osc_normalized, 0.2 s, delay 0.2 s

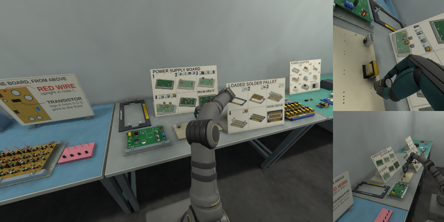R 507 -206 62, 2 -1 -100, 73 69 0, 9, tips 13 23 104, 13 53 105, 5 37 57. Base. Camera 24 135 528, 78 -21 -60, -26 -97 0

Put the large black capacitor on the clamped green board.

[0.021, 0.312, 0.039, 0.045, -0.108, -0.348, 1.00, 0.000, 0.000, 0.000, 0.000, 0.000, 0.000, 0.000, 0.000, 0.000, 0.000, 0.000, 0.000]
